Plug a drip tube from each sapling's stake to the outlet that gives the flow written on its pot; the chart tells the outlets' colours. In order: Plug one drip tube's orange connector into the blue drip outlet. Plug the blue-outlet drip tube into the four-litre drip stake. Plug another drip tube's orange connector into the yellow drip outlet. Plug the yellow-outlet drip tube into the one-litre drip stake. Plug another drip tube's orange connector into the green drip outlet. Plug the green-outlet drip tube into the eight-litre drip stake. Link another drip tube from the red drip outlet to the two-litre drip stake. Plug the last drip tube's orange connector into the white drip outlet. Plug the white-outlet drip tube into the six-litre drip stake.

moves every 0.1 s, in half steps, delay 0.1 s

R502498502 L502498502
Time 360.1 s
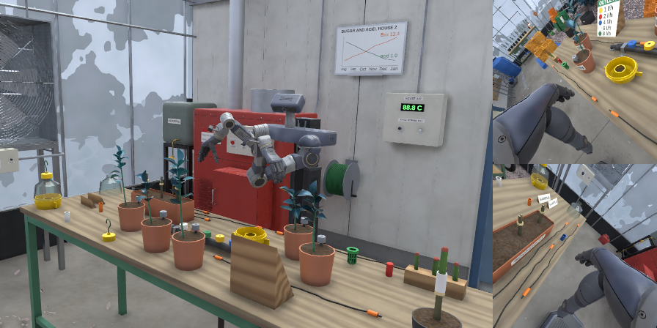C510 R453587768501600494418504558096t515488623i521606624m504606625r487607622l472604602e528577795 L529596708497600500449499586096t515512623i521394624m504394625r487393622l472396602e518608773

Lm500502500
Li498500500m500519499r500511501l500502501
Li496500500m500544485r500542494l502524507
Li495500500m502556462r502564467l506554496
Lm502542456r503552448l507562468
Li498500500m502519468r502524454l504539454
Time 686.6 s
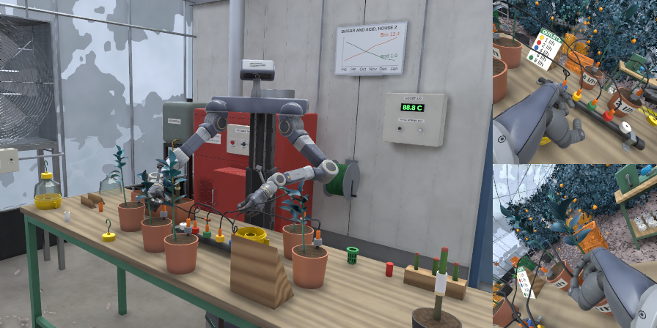C510 R422611638573530439436498423000t518539605i520553607m507545563r490543556l478542551e414586764 L494620658416554492491500600013t517473607i517433608m506457574r490460566l479461559e600591729

R501534504t503524482
R500510502i505475481e482488507
R500508502
R503508505i506475480
hold
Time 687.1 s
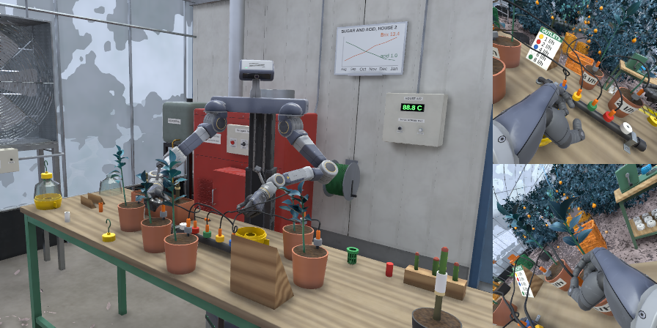C510 R422611637573532440436500423000t518539606i519553608m507545563r490543556l478542551e411583765 L493621657417555492491500600013t517473607i517433608m506457574r490460566l479461559e600591729

hold
hold
hold
R505516507
R507526507
R507544507
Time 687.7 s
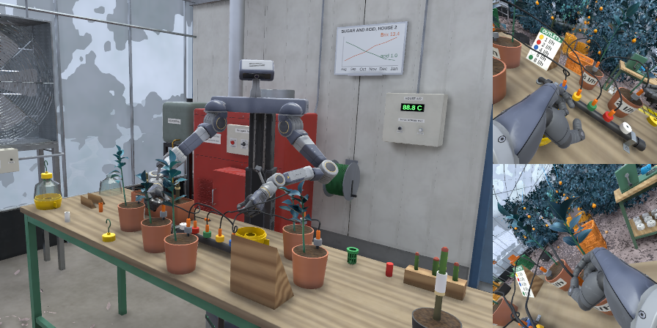C510 R422611637573531439436500423000t518539606i519553608m507545563r490543556l478542551e412584765 L493621657416554492491500600013t517473607i517433608m506457574r490460566l479461559e600591729

R506562509
R506566509
R507562507t504524482
R504536503
R500510500
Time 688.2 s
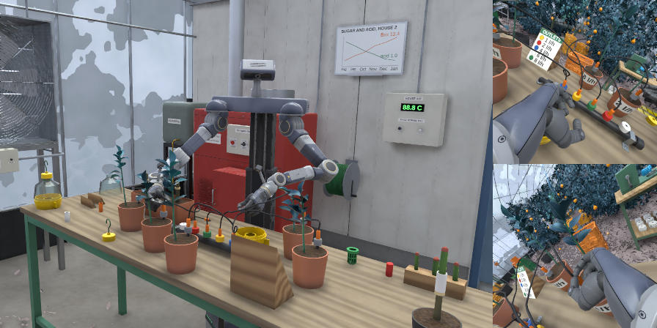C510 R422611638573531439436498423000t518539605i520553607m507545563r490543556l478542551e414585764 L494620658416554492491500600013t517473607i517433608m506457574r490460566l479461559e600591729

R500506500
R502506502
Rt504524483i506476481
Rt503521485i505478484
Ri505478483m500500501
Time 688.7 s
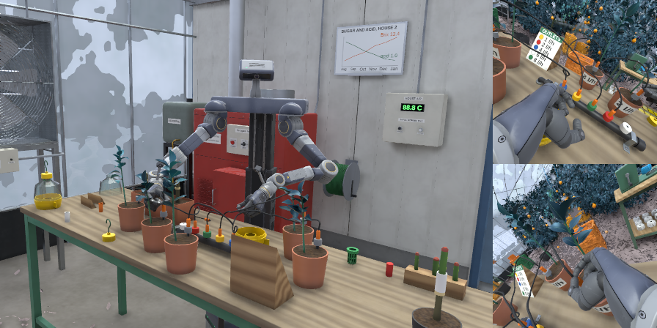C510 R422610637573532440436500423000t518539606i519553608m507545563r490543556l478542551e412584765 L493621657416554492491500600013t517473607i517433608m506457574r490460566l479461559e600591729

Rt503522484r500500501
Ri505477482
Rt503523483i505477481
Rt504524482
Ri506476480r500500499
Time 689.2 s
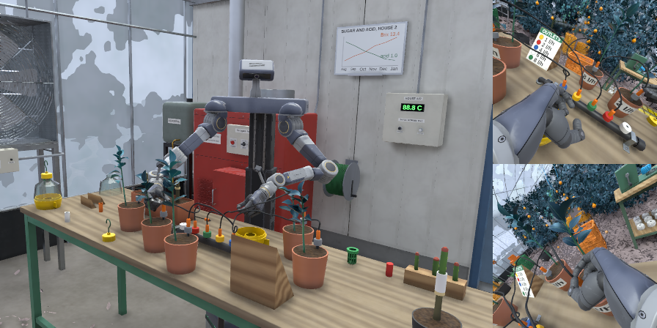C510 R422610637573532440436500423000t518539606i519553608m507545564r490543557l478542551e412584765 L493621657416554492491500600013t517473607i517433608m506457574r490460566l479461559e600591729

Rt504525481m500500499
R503512505i506475479
R503518505
R503534505
R505554505
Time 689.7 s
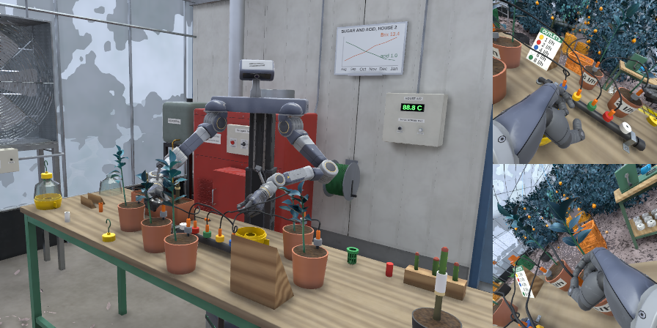C510 R422611637573531439436500423000t518539606i519553608m507545563r490543556l478542551e413585764 L493621658416554492491500600013t517473607i517433608m506457574r490460566l479461559e600591729

R507564507
R506566509
R505550507e501508504
R502520502i505475480e484494509
R502506502e484492509
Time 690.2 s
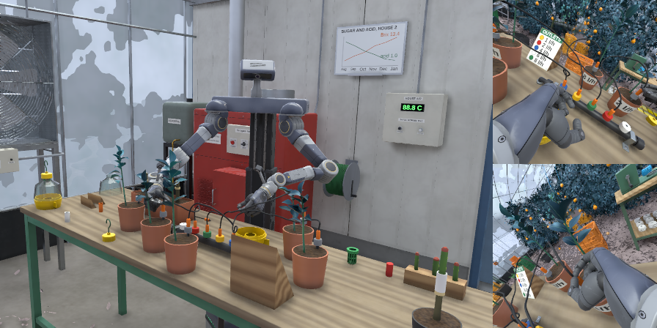C510 R422611637573532439436499423000t518539606i520553608m507545563r490543556l478542551e413584763 L493621658416554492491500600013t517473607i517433608m506457574r490460566l479461559e600591729

R504504503
hold
Rt503523484i505477482
Rt503523483i505476481
hold
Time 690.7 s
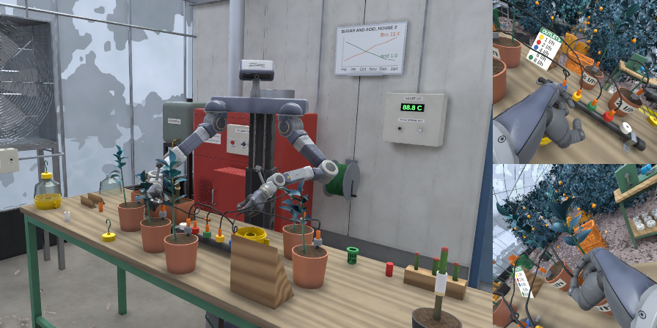C510 R421610637573532439436500423000t518539606i519553608m507545563r490543556l478542551e412583764 L493621657416554492491500600013t517473607i517433608m506457574r490460566l479461559e600591729

R502504502t503518488i504483487m500500502r500500502l500499501
R500502500t501503496i501499496m500499506r500497503l501498503
R500502500t499491500i498512499m500497508r500498506l501498507
Rt499488501i498515500m499500506r500499504l500499505
Rt499486502i497515501m499500506r500500503
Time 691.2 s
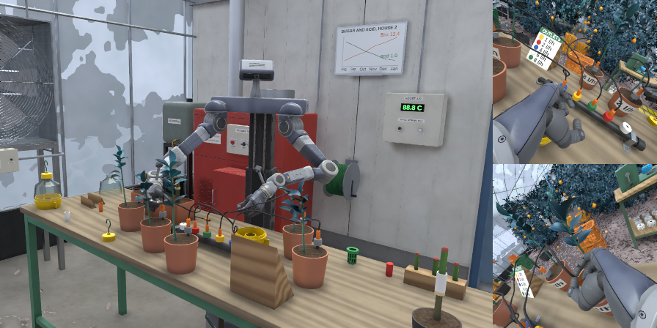C510 R421611636573532440436500423005t517532606i518562607m507542570r490541562l479539557e412583764 L493621657416554492491500600013t517473607i517433608m506457574r490460566l479461559e600591729

R499498504t500493501i499506501r500500502l500500502
R496494509t500499500i500501500m500500503r500500502
R489492514i500498500r500500502
R480488518r500500502l501500501
R477484522r500500502
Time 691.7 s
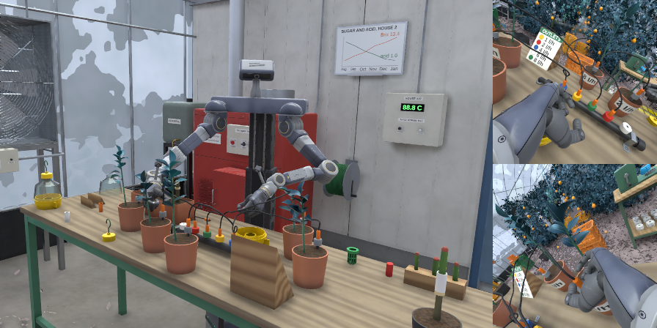C510 R419610638573532440436500423014t517527607i517567608m506543574r490541564l478539559e410583766 L493621657416554492491500600013t517473607i517433608m506457574r490460566l479461559e600591729

R484488517
hold
hold
hold
hold
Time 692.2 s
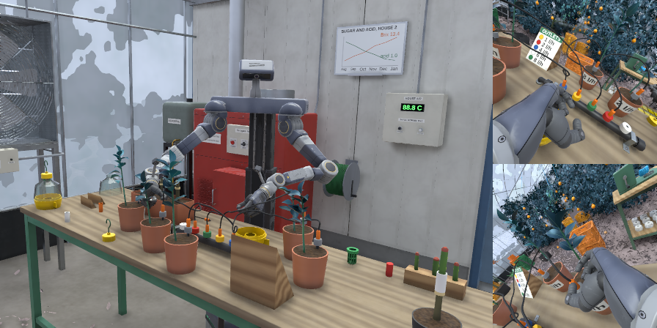C510 R417608640573532440436500423013t517527607i517567608m506543574r490541566l479539559e408582768 L493621657416554492491500600013t517473607i517433608m506457574r490460566l479461559e600591729

R500498502
R504500501
R516504491
R526508485500500502500
R521504488
R513500495
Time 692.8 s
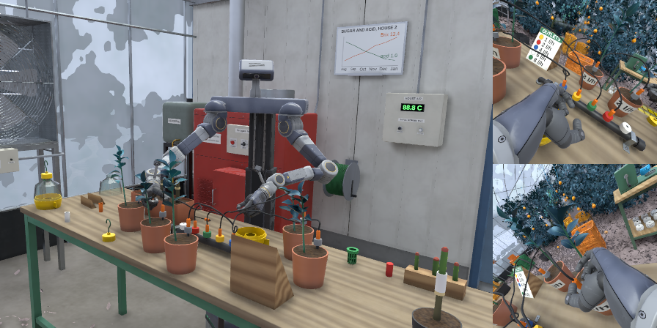C510 R420609638573533440436500423013t517527607i517567608m506543574r490541566l479539559e411583765 L493621657416554492491500600013t517473607i517433608m506457574r490460566l479461559e600591729

hold
hold
Rt500501500i500499500
R502498502t500504500i500495500
hold
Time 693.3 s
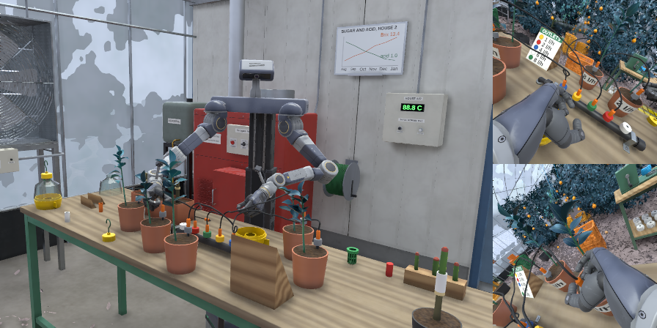C510 R421610637573533440436500423012t517527607i517566608m506543574r490541566l479539559e411583765 L493621657416554492491500600013t517473607i517433608m506457574r490460566l479461559e600591729

Rt500504500i500495500
Ri500495500
Rt500502500i500495500
Rt500502500i500495500
Rt500503500i500495500
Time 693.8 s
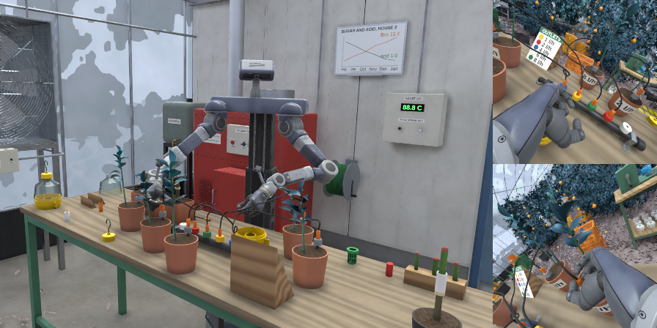C510 R421610637573533440436500423004t517532607i518559608m506543574r490541566l479539559e411583765 L493621657416554492491500600013t517473607i517433608m506457574r490460566l479461559e600591729

Rt500503500i500495500
Rt501503500i501495500
Rt500503499i501495499
Rt500503500i501494499
Rt500503499i501495498
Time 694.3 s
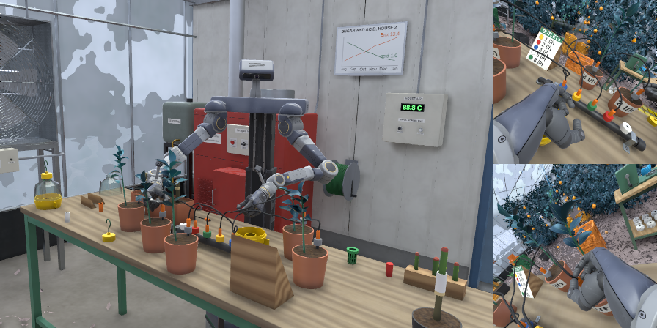C510 R421610637573533440436500423000t518537606i519553609m506543574r490541566l479539559e411583765 L493621657416554492491500600013t517473607i517433608m506457574r490460566l479461559e600591729

Rt500504500i500497499
Rt500505500i500499499
hold
Rt500502498i501496497
Rt502512491i503486490m500500498r500500498l500500499
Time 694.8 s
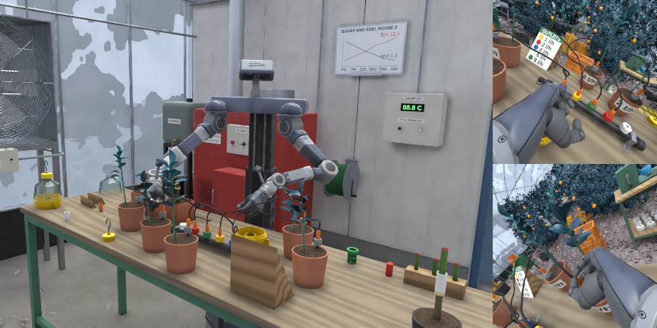C510 R421609637573533440436500423000t517539608i519554610m506543574r490541566l479539559e411583765 L493621657416554492491500600013t517473607i517433608m506457574r490460566l479461559e600591729

Rt503521484i505478482m500500497r500500497l500500497
Rt504525480i506475478m500500497
R502498502m500500497r500500497
Rm500500497r500500497l501501498
Rm500500497l501501498
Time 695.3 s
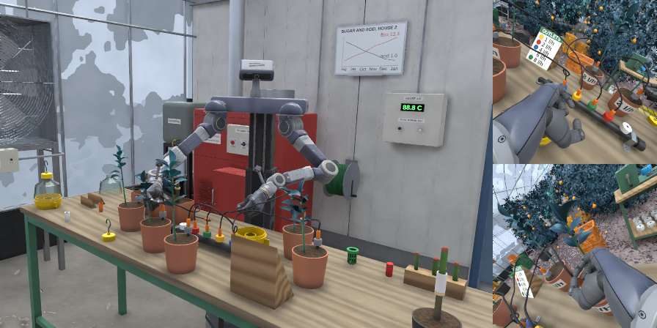C510 R421610637573533440436500423000t518540606i519553609m506543570r490540562l479539556e411583765 L493621657416554492491500600013t517473607i517433608m506457574r490460566l479461559e600591729

Rm500500497r500500497l501501498
Rm500500497l500500498
R502500502m500500497r500501497l500500498
R504506503m500500497l500500498
R503510505m500500497r500501498l500501498
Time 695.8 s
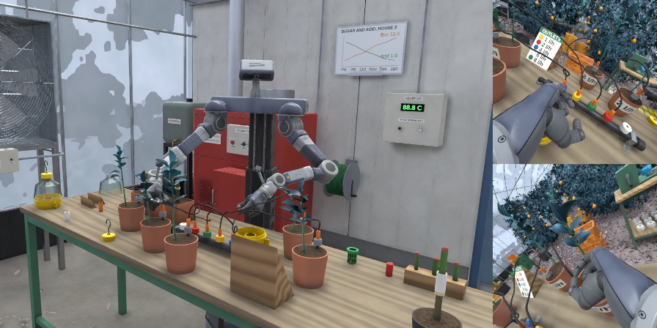C510 R421610637573533440436500423000t518540606i519553609m506544566r490541558l479540553e412583764 L493621657416554492491500600013t517473607i517433608m506457574r490460566l479461559e600591729

R503514505m500501498r500501498
R503516505
Rm500501499r499501499l500501499
Rr499501499
R504514503
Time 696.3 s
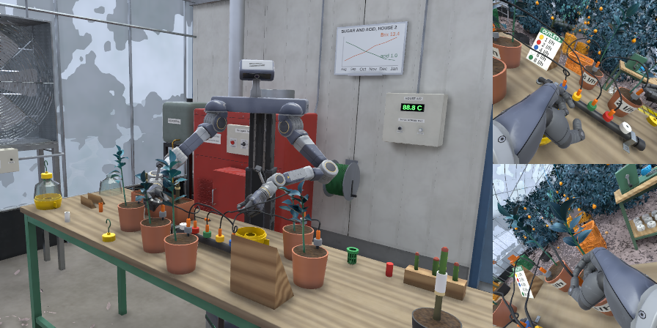C510 R421610637573532439436499423000t518540606i519553609m506545563r490542556l478542551e412584764 L493621658416554492491500600013t517473607i517433608m506457574r490460566l479461559e600591729

Rr500501500
hold
R503514505
hold
hold
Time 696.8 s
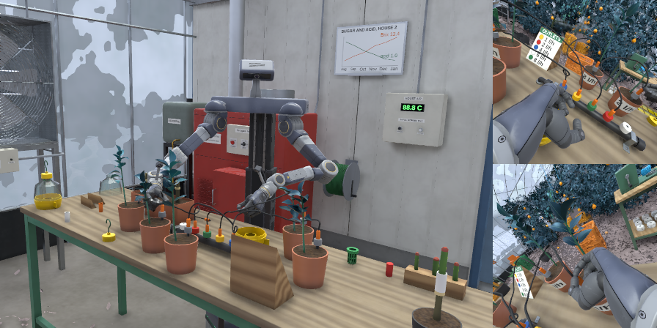C510 R421610637573532439436499423000t518540606i519553608m506545563r490543556l478542551e412584764 L493621657416554492491500600013t517473607i517433608m506457574r490460566l479461559e600591729

hold
hold
hold
hold
R505522505
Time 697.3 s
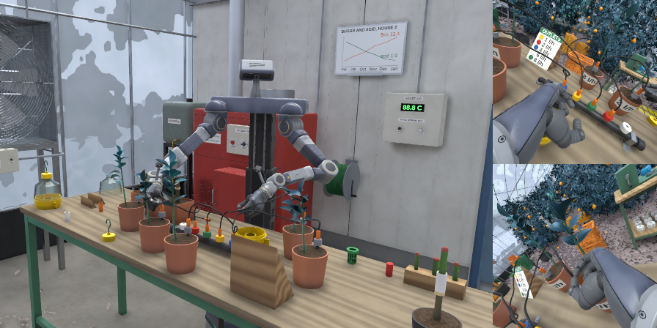C510 R421610637573532439436499423000t518540606i519553608m506545563r490543556l478542551e412584764 L493621657416554492491500600013t517473607i517433608m506457574r490460566l479461559e600591729

R505532505
R505548507502500500500
R507562507i506475479
R505566507
R505564507t504524482
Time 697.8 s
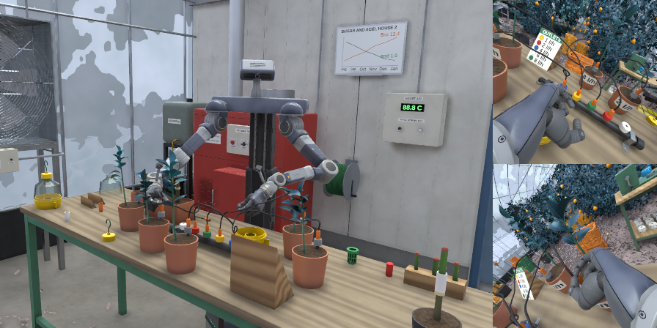C510 R421611637573530438436497423000t518540605i520553608m506545563r490543556l478542551e416585762 L494620658416554492491500600013t517473607i517433608m506457574r490460566l479461559e600591729

R501538504e494502507
R500514500e480490508
R498510500
R504510503
hold
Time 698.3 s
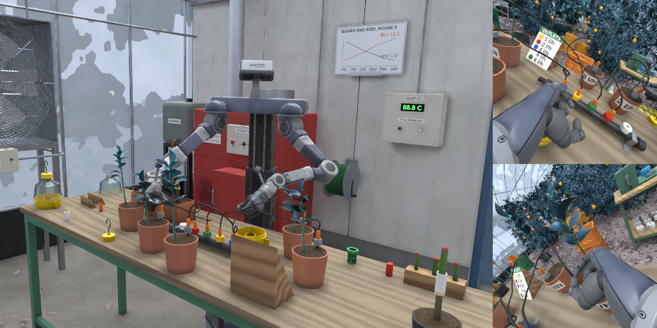C510 R420610635572532439436499423000t518540606i519553608m506545563r490543556l478542551e412583763 L493621657417555492491500600013t517473607i517433608m506457574r490460566l479461559e600591729

hold
hold
hold
hold
hold
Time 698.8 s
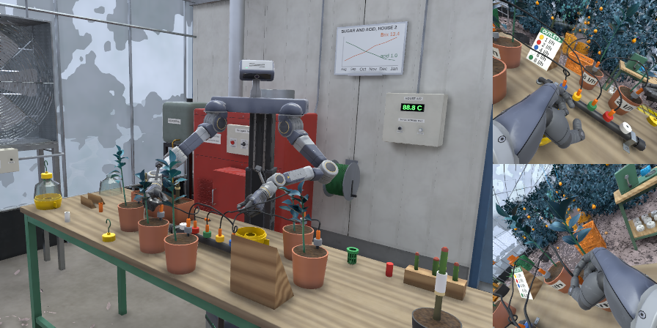C510 R420610636572532439436499423000t518540606i519553608m506545563r490543556l478542551e412583763 L493621657416554492491500600013t517473607i517433608m506457574r490460566l479461559e600591729

hold
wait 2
R503510505
R504510503
R504510503
R504510503
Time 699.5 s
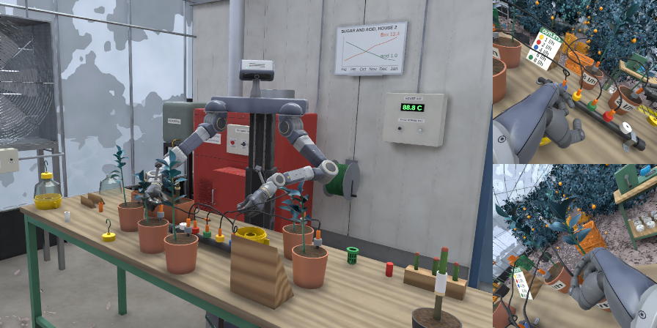C510 R420610636572532439436499423000t518540606i519553608m506545563r490543556l478542551e412583763 L493621657416554492491500600013t517473607i517433608m506457574r490460566l479461559e600591729

hold
hold
R503510505
R501510504
R500510502
hold
